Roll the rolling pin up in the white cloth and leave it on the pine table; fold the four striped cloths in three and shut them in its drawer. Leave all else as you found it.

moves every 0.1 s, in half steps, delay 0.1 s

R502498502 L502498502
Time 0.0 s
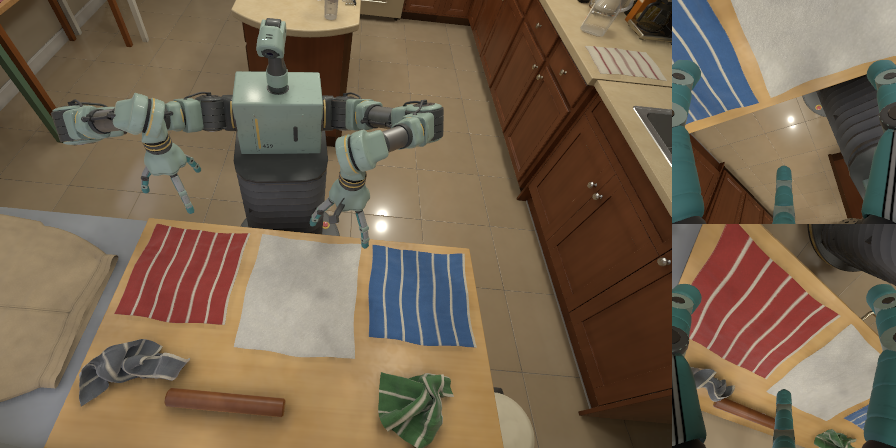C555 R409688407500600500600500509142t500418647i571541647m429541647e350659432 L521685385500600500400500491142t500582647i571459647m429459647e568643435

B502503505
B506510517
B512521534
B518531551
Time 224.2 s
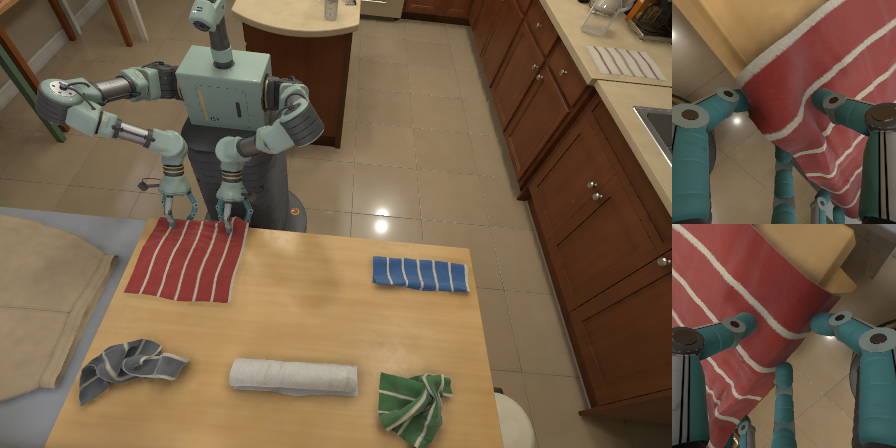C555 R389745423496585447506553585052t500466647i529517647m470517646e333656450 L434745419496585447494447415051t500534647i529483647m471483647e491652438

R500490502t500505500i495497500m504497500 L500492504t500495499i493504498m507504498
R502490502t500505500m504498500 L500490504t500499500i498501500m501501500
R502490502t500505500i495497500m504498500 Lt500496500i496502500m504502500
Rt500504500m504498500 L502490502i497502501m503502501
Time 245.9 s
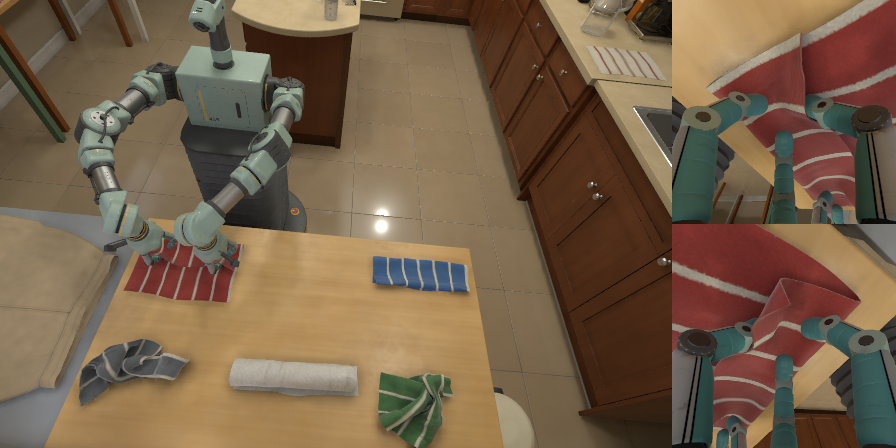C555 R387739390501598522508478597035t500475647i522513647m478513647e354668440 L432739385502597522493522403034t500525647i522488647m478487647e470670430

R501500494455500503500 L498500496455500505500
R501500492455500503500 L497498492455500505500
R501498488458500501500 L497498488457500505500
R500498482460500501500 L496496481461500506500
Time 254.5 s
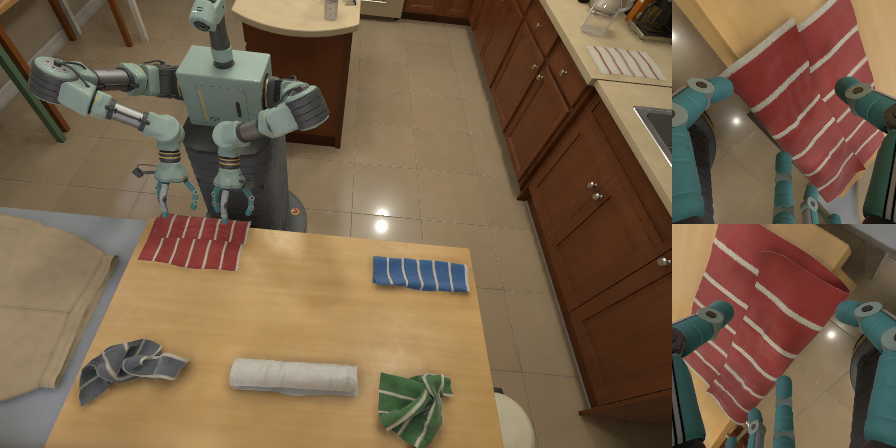C555 R389734426496585447507553584097t500444647i549528647m451528647e333646455 L434734423496585447494447416096t500556647i548472647m451472647e493645442

R501554510 L501554510
R500556504498498500500 L502556504498500500500
R500552500496500500500 L500552500496500502500
R500544496494500501500e517536476 L500544496494500501500e480536480
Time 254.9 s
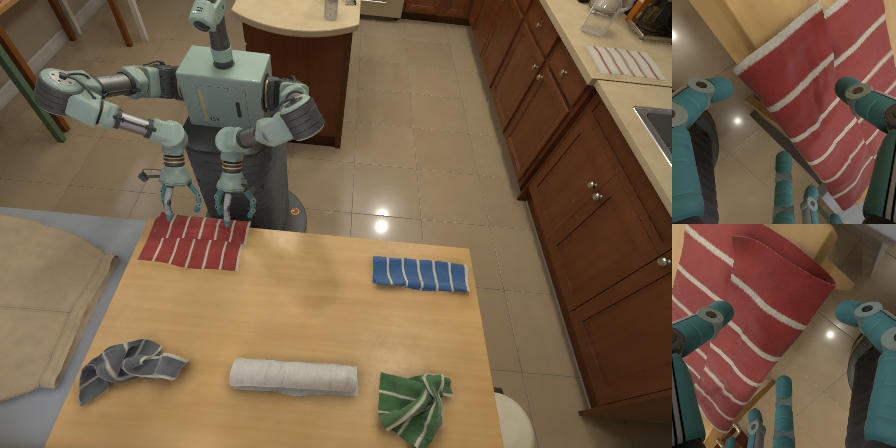C555 R390741428496585447507553584097t500444647i549528647m451528647e335651452 L434741424496585447494447416096t500556647i548472647m451472647e490650439

R499534488492500501500e518528480 L499534488492500501500
R500524480488500501500 L498524482488500501500
R499516474488500501500 L497516473488500501500
R497510472488500501500 L497508472488500501500
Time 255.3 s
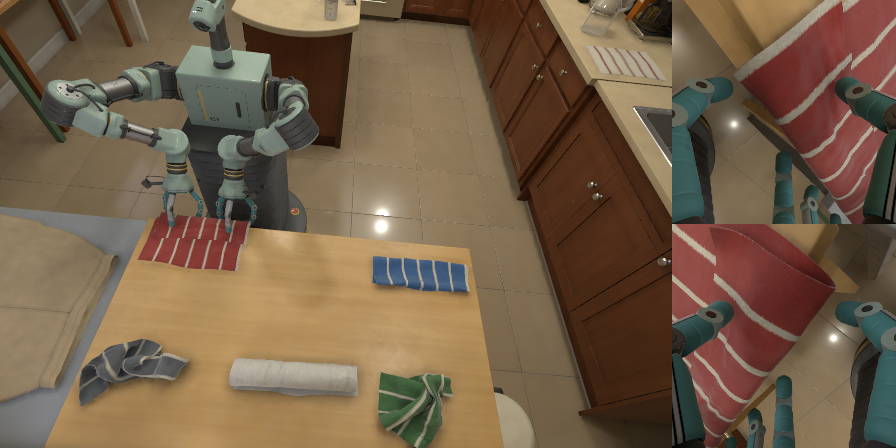C555 R389748425496582443506557582096t500444647i549528647m451528647e338657448 L434748422496582443494443418096t500556647i548472647m451472647e486655435

R497504473 L499504472
R498500478494500501500 L500500478494500501500
hold
R499498494 L501498494
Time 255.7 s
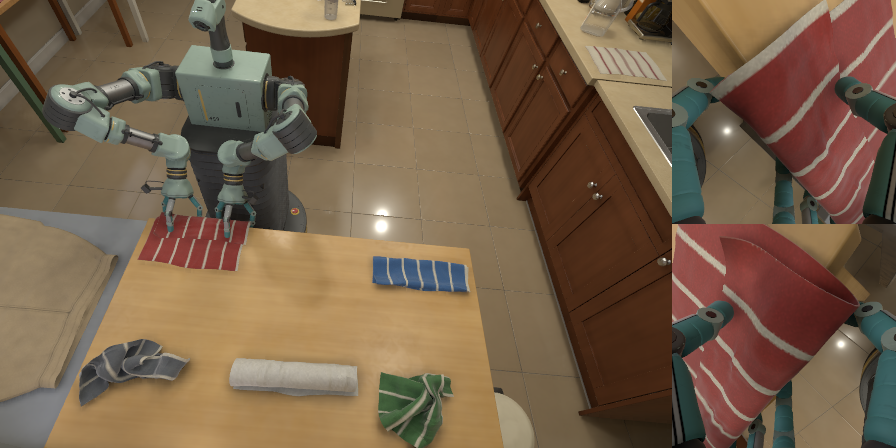C555 R389749421496579439506561579096t500444647i549528647m451528647e338658447 L434749417496579439494439421096t500556647i548472647m451472647e486657435

hold
hold
hold
hold
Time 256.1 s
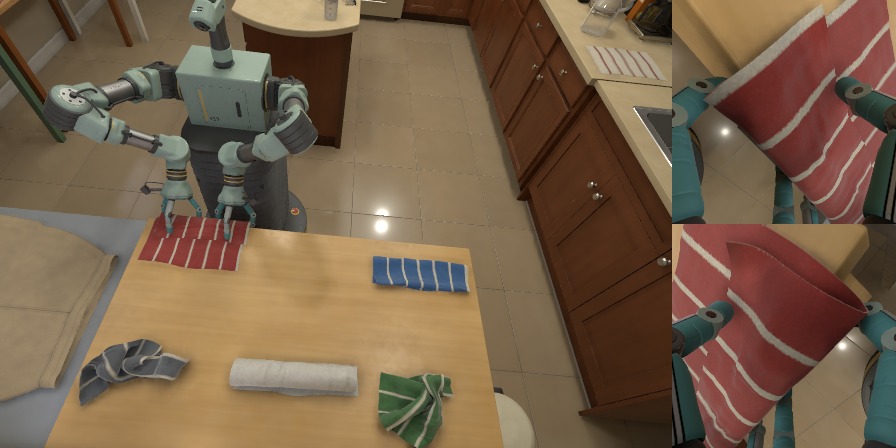C555 R389749420496579439506561579096t500444647i549528647m451528647e338658447 L434749417495579439494439421096t500556647i548472647m451472647e487657435

R502494504t500501499i497498500m503498500 L500496502t500499500i497502500m503502500
R502492504t500509499i487492499m513493499 L500494504t500491499i488507499m512507499
R502490504t500504500i496497500m504498500 L500492504t500496500i496503500m504503500
R502490504502500500500t500503500i496498500m504498500 L500490504502500498500i497502500m504502500
Rt500502500i497498500m503498500 L500490504t500498500i497502500m503502500
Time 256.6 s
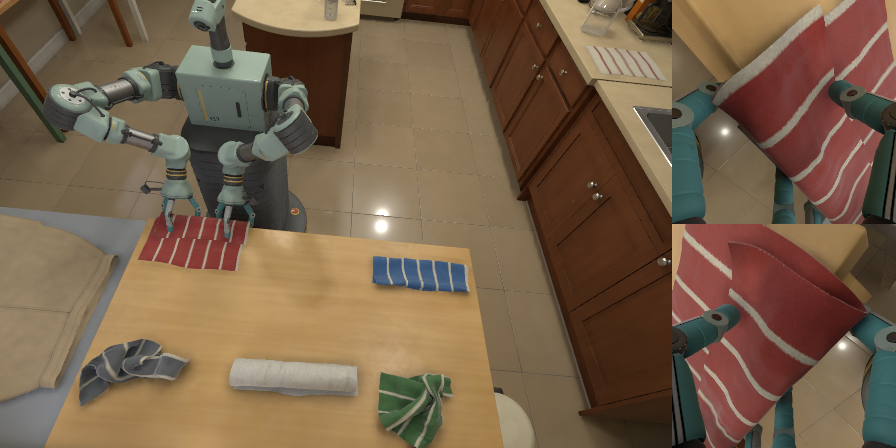C555 R389748420495579439506561579082t500450647i542524646m458524646e338658447 L434748417495579439494438421082t500551646i542476647m458476647e487656435

R500490504t500507499i490495499m510494499 L502490504t500492500i489506499m510506499
R500490504502500500500t500505500i498499500m502499500 L502490504502500500500t500497500i498501500m502502500
R500490504t500508499i491495499m509495499 L501490506t500495500i498501500m502501500
R502490504t500503501i501500501m499500501 L500490504502500500500t500497500i496503500m504503500
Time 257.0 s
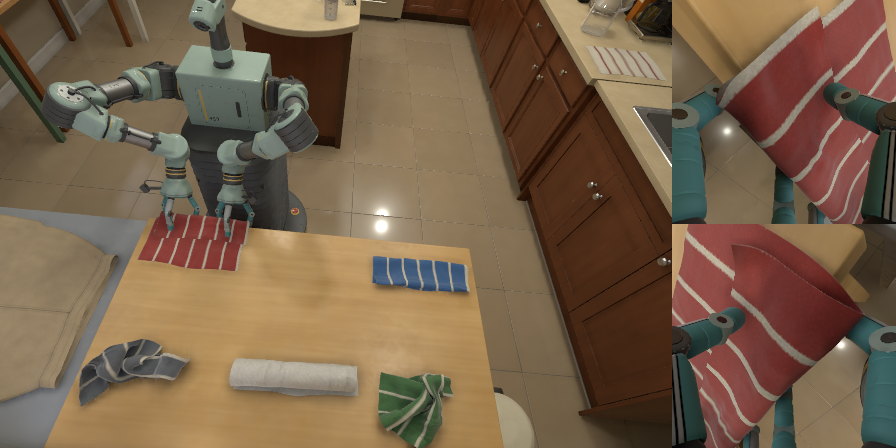C555 R389747421495580440506560580069t500456646i536521646m464521646e338657448 L434747417496580440494440420072t500546647i537478646m463478646e487655436

R502492504502500498500t500505500i493496499m507496499 L499490506t500491499i489507498m511507498
R502492504t500512498i484491496m516491496 L500492504502500500500t500483497i479513494m521513494
R500492504t500502500i499500500m501500500 L500490504502500500500t500495500i499501500m501501500
R500490504502500500500t500506499i494496499m506497499 L500490502502500500500t500498500i498502500m503502500
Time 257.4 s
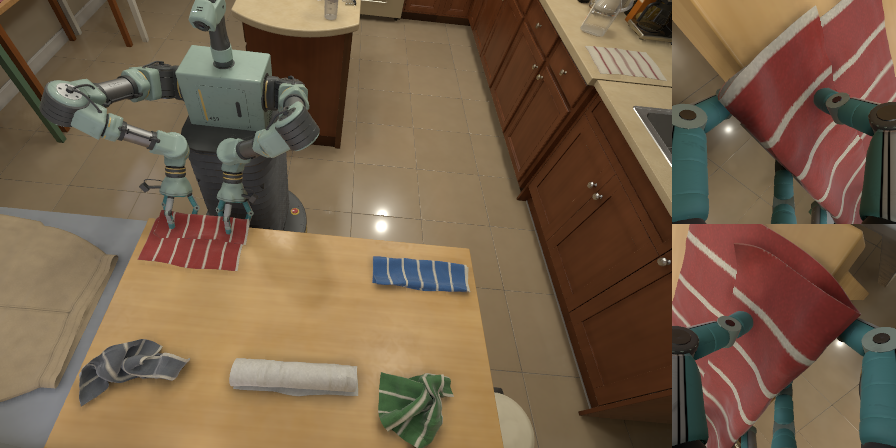C555 R389746421496580441506559580048t500464645i526515644m474515644e337656448 L434746418496580441494441420046t500534645i525484644m475485644e488655436

R500490504t500500501i505503502m495502502 L500490500502500500500t500503502i505499503m495498503
R502490504502500500500t500502500i497498500m503498500 L502490502t500500501i504499502m496498502
R502490504502500500500t500501501i501500501m499500501 L502490502502500500500t500497500i501501501m498500501
R502490504t500503499i495497499m505497499 L502490504i497503499m504503499
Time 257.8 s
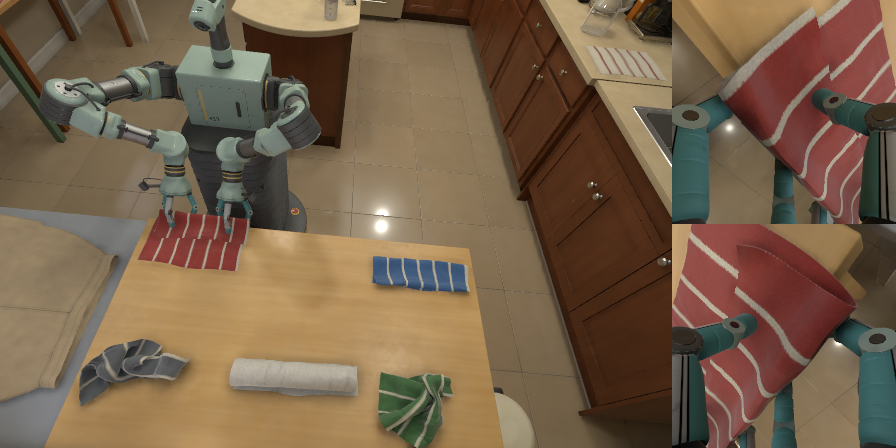C555 R389745421496581442506559581049t500466646i527516646m473516646e336655449 L434745418496581442494442419053t500535647i529482647m471483647e489654436

R500490504502500500500t500511498i487492496m513493496 L500492504t500491498i488508496m513508496
R500490504502500500500t500504501i499499501m501499501 L500490504502500500500t500484495i478513491m522513491
R500490504i500500502m500500502 L500490504t500482494i477514490m522514490
R502492504502500500500t500498501i503502502m497501502 L500490502502500500500t500481492i477515487m523515487
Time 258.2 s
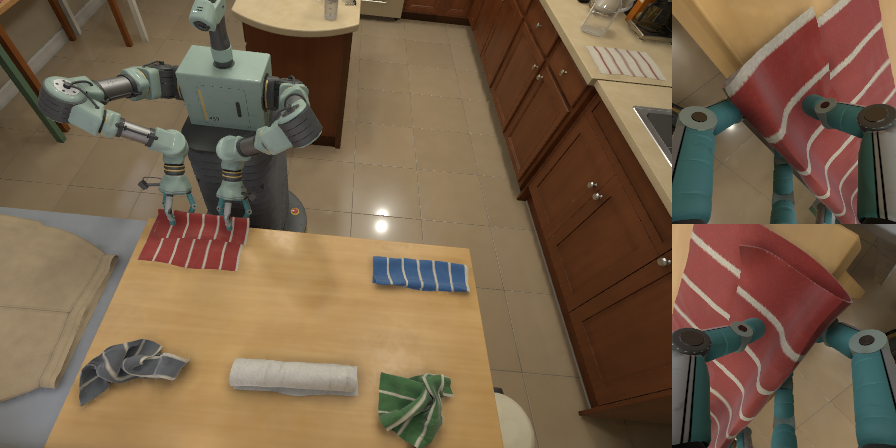C555 R389744422496582443506558581037t500471646i522513646m478513646e336654450 L434744419496582443494443418017t500520642i512491641m488491641e490653437

R502492504t500506498i492496498m507496498 L500490500t500489496i487510493m513510493
R502492504504500500500t500504500i498499500m502499500e498494504 L502492502502500500500t500497501i497502501m503502501
R499490506t500504499i495497498m505498498e497492506 L502490504t500499502i498500502m502500502
R499490506t500510496i488493494m513493494e495492506 L501490506502500498500t500493498i492504497m508504497
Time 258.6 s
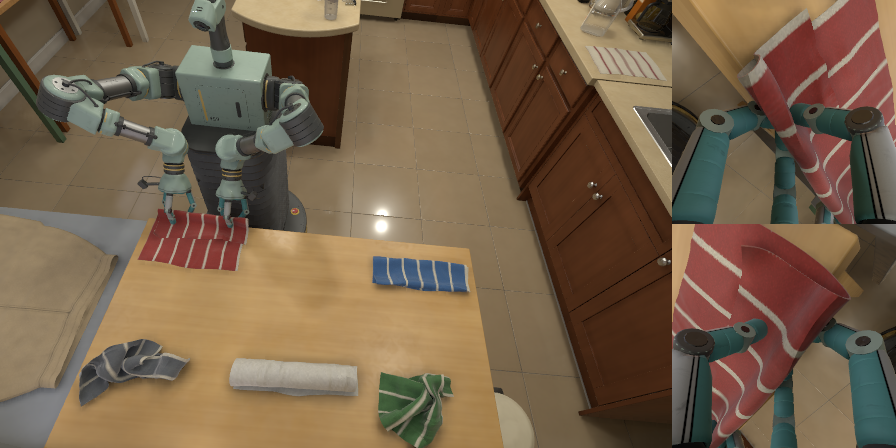C555 R389743422496583444506556582030t500475646i519511645m481511645e336653450 L434743419496582444494443418002t500514642i506497640m494497640e491652438

R500490504502500498500t500503501i498499501m502499501e495494506 L499490506t500493498i492503498m508503498
R502490504e495494506 L499490506502500498500t500495500i495502500m505502500
R502490504t500499503i503502504m497501504e496496504 L500490504502500500500t500496500i497501501m503501501e504492504
R502490504502500500500t500503501i499499502m501499502 L502490504t500497500i500500501m500500501e506492505
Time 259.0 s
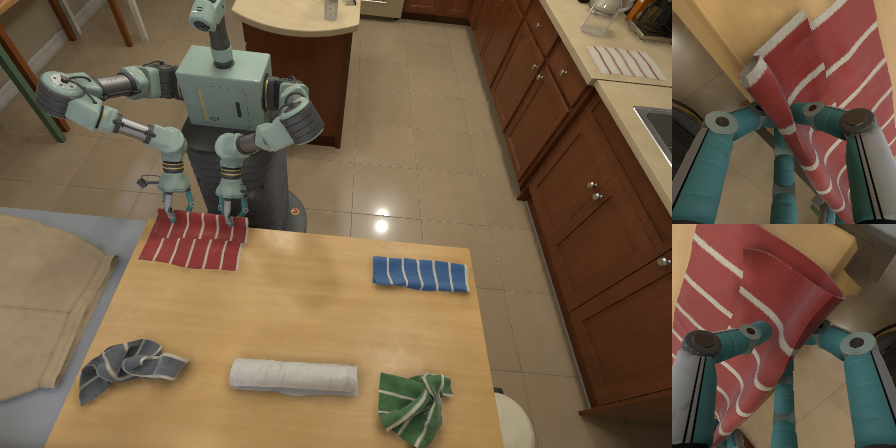C555 R389742423496583445507556583023t500479647i516509646m484510646e335651451 L434742419496583445494444417001t500512644i506497642m494497643e491651438

R501490506t500505500i497498501m503498501 L502490504502500500500t500502503i506496504m494497504
R502492504502500500500t500505500i496498500m504498500 Lt500498500i500500501m500500501
R502494504502500500500t500505500i495497500m505497500 L499496506502500500500t500492497i492504496m508504496
R500498504t500505500m505497500 L500498504502500500500t500483490i481511486m519511486
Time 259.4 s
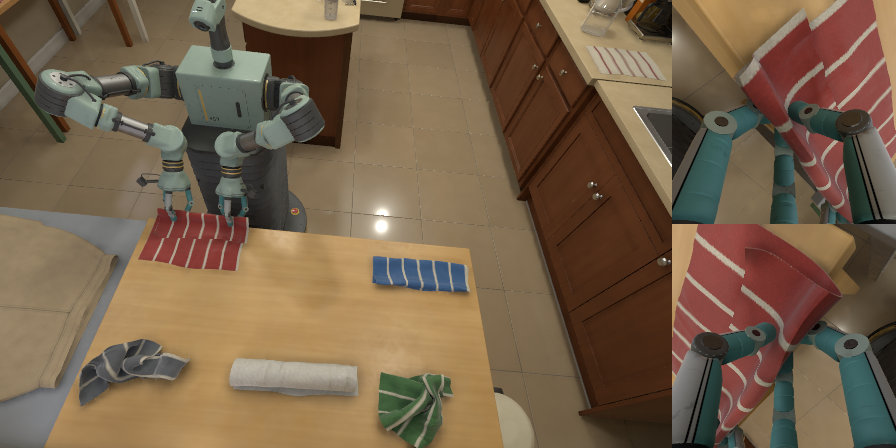C555 R389741423496584446506555584013t500485647i512507647m487507647e335651452 L434741420496584445494445417002t500511645i507496644m493495644e491649439

R500498504502500500500t500505500i495497500m505497500 L500498504t500479487i476514480m524515480
R500500504t500505500i495497500m505497500 L502498504502500500500t500479487i477515481m524515480
R500500504502500500500t500505500i495497500m505497500 L502498504502500500500
Rt500506499i494497499m506497499
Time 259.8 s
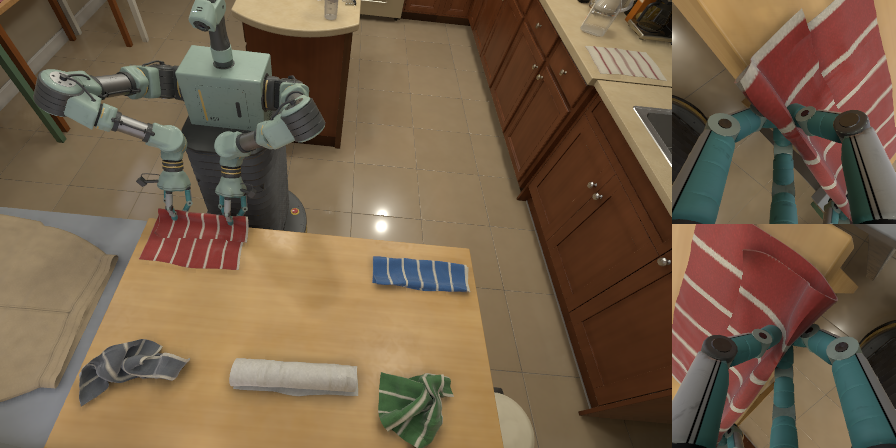C555 R389741423496584446506554584004t500489648i508505648m492505648e335651452 L434741420496584446494446416000t500509644i504496643m494496644e491650439

Rt500507499i494496499m506496499 L500500504i478514481
Rt500503498i493495498m507495498
Rt500509496i490493494m510493494
Rt500520489i478486484m522486484
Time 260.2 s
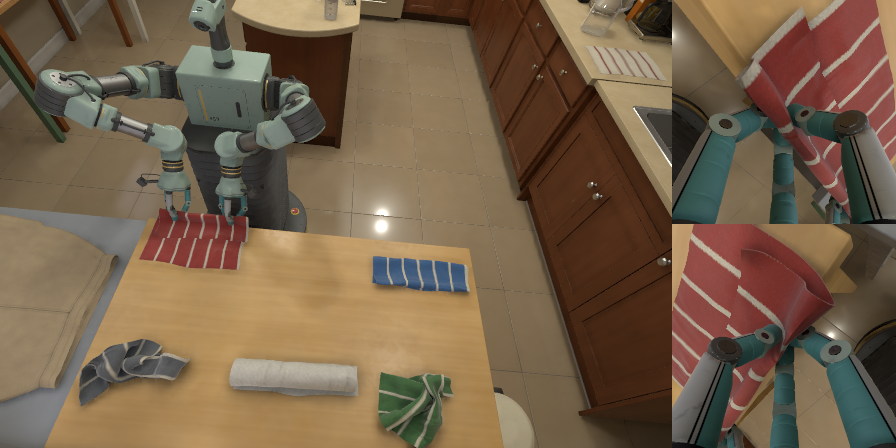C555 R389741423496585447506553584001t500489649i506504649m494504649e335651452 L434741420496585447494447416000t500509644i504496643m494496644e491650439

Rt500529482i469481472m531481472
Rt500530480i467480469m533479469
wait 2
R500496502 L502496502
R500488500504500498500 L502486498504500498500
R500476496508500499500 L501476494508500499500
R499462488514500498500 L500460486514500498500
R498452480520500498500 L498452480520500498500
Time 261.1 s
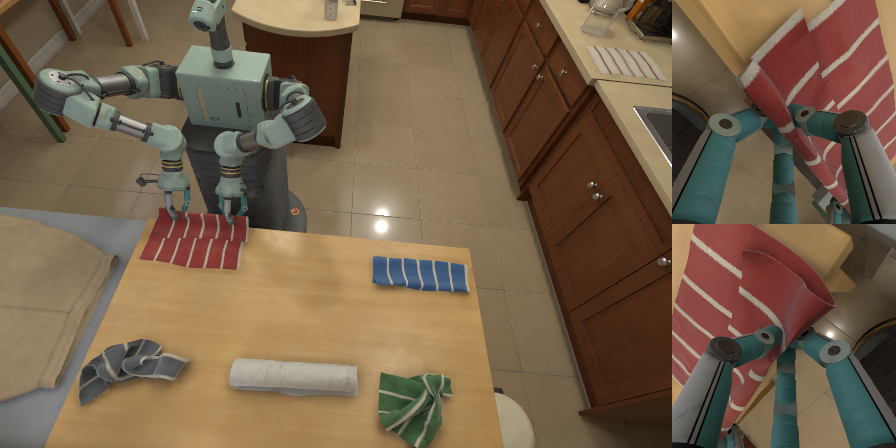C555 R389740423496586449507551586000t500490648i505504648m495505648e333649453 L434739420496586449493449414000t500509644i504496643m494496644e493648440

R497448472526500499500 L499448472526500499500
R496450465532500498500 L498450466532500498500
R497454455537500496500 L497456457536500498500
R496460449541500497500 L496460449541500497500
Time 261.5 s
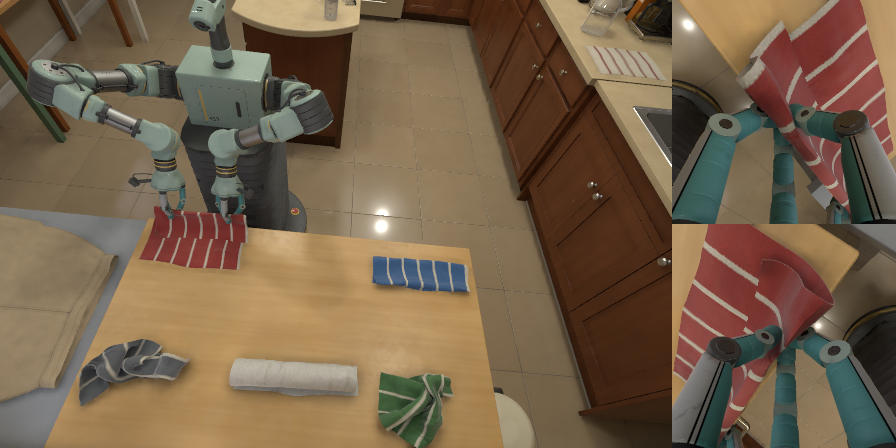C555 R389733420496591459507541591000t500490648i505504648m495505648e330647456 L434733416498591459493459409000t500509644i504496643m494496644e497646442

R496466443543500495500 L495466441543500497500
R497474441543500495500 L495472439545500497500
R495484439543498495500 L495484439545500497500
R495494437543498495500 L495494439543500497500t500479487
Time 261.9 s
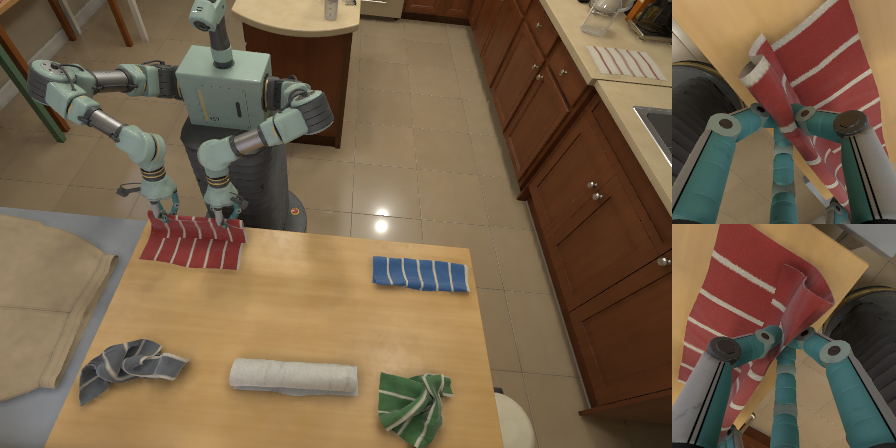C555 R388728410498599484508517598000t500490648i505504648m495505648e332648454 L433728407500599484493484402000t500510644i504496643m494496644e495648441

R495504437543498497500 L495504437542500499500
R495512437543500497500 L495512437542500499500
R497520441541500497500 L497520441540500499500
R498524447537500496500 L496524447536502498500
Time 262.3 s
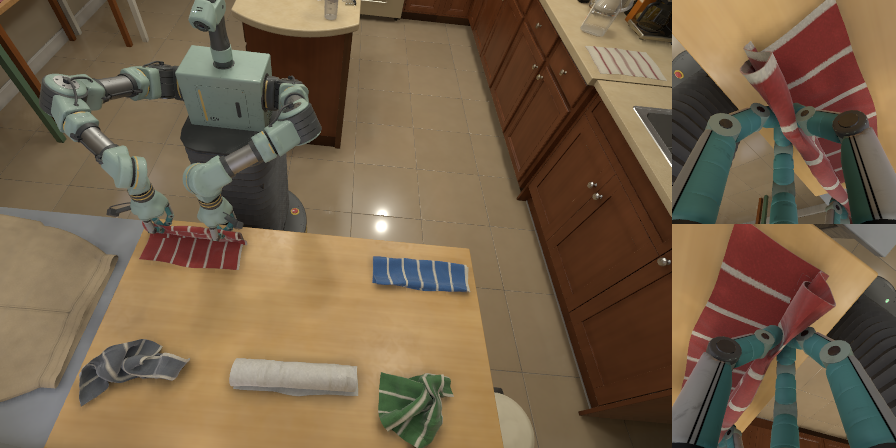C555 R387728402500600504508496600000t500490648i505504648m495505648e339653449 L432728399501600504493505400000t500510645i504496643m494496644e488653437

R497532455528498497500 L497532455528502497500i478514481
R498538464523498496500 L496538463522502498500
R497540473516500498500 L497540473514500500500
R498536482510500499500 L498536482510500499500
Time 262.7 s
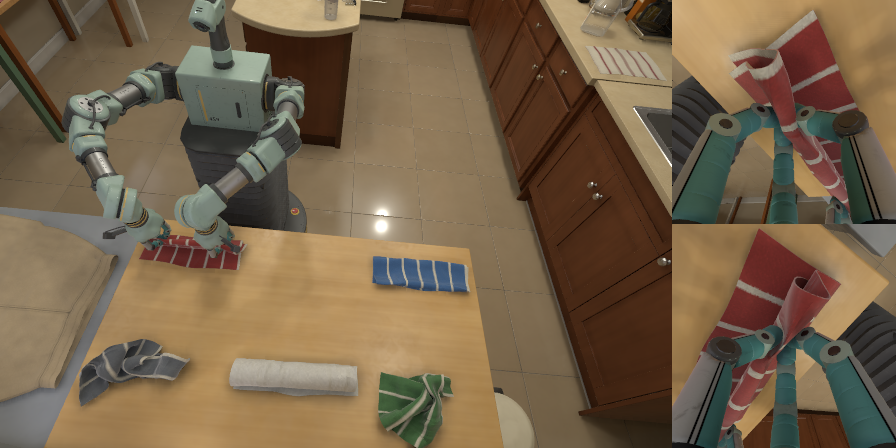C555 R387733394502597523507477597000t500490648i505504648m495505648e351662442 L432733391502597523493523403000t500510645i504496643m494496644e475662432

hold
R500510498502500500500
L502502502
hold
